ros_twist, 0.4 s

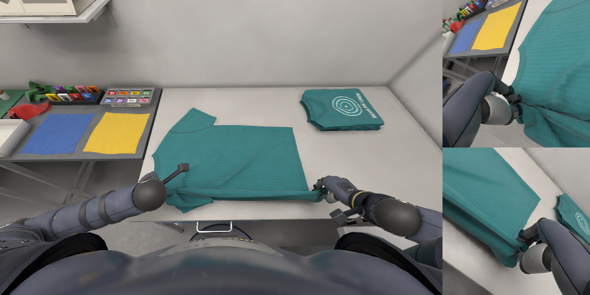R 270 -335 916, -3 0 -100, 99 14 -3, 0, tips 12 54 118, 23 55 125, 3 60 126, -12 51 122, -28 53 110. L 299 213 891, -6 -7 -100, -72 -69 9, 0, tips 15 -41 125, 22 -52 126, 9 -53 126, -13 -47 122, -27 -49 109. Base. Head 0 58. Camera 118 0 1473, 53 0 -85, 0 -100 0

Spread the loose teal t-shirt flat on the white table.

right_twist: {linear: {x: -0.004, y: 0.001, z: 0.000}, angular: {x: -0.01, y: 0.00, z: 0.00}}
right_gripper: {position: 0.000}
right_thumb: {thumb_x: 0.000, thumb_y: 0.000, thumb_z: 0.000}
right_index: {index_x: 0.000, index_y: 0.000, index_z: 0.000}
right_middle: {middle_x: 0.000, middle_y: 0.000, middle_z: 0.000}
right_ring: {ring_x: 0.000, ring_y: 0.000, ring_z: 0.000}
right_little: {little_x: 0.000, little_y: 0.000, little_z: 0.000}
left_twist: {linear: {x: 0.000, y: 0.001, z: -0.001}, angular: {x: -0.08, y: 0.05, z: 0.42}}
left_gripper: {position: 0.000}
left_thumb: {thumb_x: 0.000, thumb_y: 0.000, thumb_z: 0.000}
left_index: {index_x: 0.000, index_y: 0.000, index_z: 0.000}
left_middle: {middle_x: 0.000, middle_y: 0.000, middle_z: 0.000}
left_ring: {ring_x: 0.000, ring_y: 0.000, ring_z: 0.000}
left_little: {little_x: 0.000, little_y: 0.000, little_z: 0.000}
cmd_vel: {linear: {x: 0.000, y: 0.000}, angular: {z: 0.000}}
head: {pan: 0.00, tilt: 0.00}
